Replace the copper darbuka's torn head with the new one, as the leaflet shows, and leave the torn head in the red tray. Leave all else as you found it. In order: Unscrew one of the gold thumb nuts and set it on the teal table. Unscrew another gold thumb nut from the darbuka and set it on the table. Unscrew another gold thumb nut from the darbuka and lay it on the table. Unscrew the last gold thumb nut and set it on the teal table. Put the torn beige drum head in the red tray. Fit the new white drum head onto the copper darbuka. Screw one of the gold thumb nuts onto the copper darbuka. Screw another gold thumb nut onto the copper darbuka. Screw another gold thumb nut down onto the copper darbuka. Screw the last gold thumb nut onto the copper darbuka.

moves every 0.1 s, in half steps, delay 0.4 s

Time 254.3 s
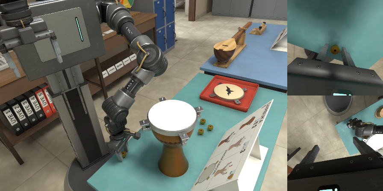C535 R417561384500600500580500560110e361484354 L458691406500600500456501410044e500583428

hold
L498500501500500500493
L498500501500500500504
hold
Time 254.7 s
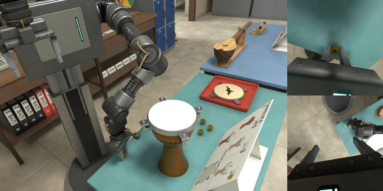C535 R417561384500600500580500560110e361484354 L458691406500600501456501410027e500583428

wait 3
L500476500e506478495
L500450500e513460491
L502414499497494500500e522438489
L500392500500486500500e528426491
L500372500500466500500e528412491
L498366501501448502500
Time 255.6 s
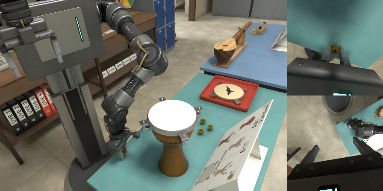C535 R418561384500600500580500560110e362484354 L458688406500600500456500410027e500582427

L500362500502434499500
L502360499503426500500e511390494
Re499500498 L503362500503422500500e507374500
L509362498501418502500e504362509
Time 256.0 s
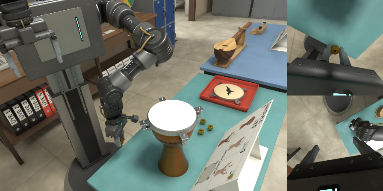C535 R418561384500600500580500560110e362484354 L458666406500600499470499405027e506568425

L524366499502412499500e517368527
L545372497500404500500e529386546
L571390495501398502500e545406564
L594412493501398502500e547416574
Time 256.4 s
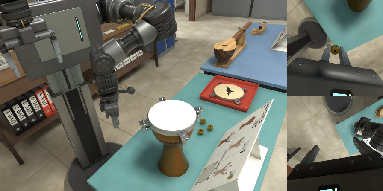C535 R418561384500600500580500560110e362484354 L458642406500600500514500401027e509546425

L614438490501402502500e553442578
L627458491500408500500e556474576
L634478490500412500500e558500572
L639492490502418499500e548512559
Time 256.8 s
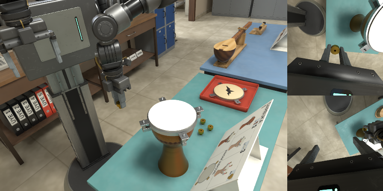C535 R417561384500600500580500560110e362484354 L468614405500600500577500437027e514523433

L639498490502422499500e540514550
L637500491499424498500e531514542
L636500489499426498500e525514534
L634500490499426498500
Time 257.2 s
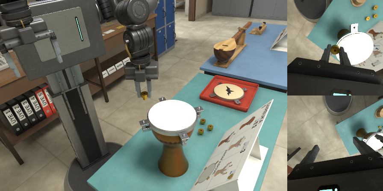C535 R417561384500600500580500560110e362484354 L491607404500600500599500488027e526516449

L620502491500434497500
L600508494500444497500
L564518493500464497500
L534528495499482498500
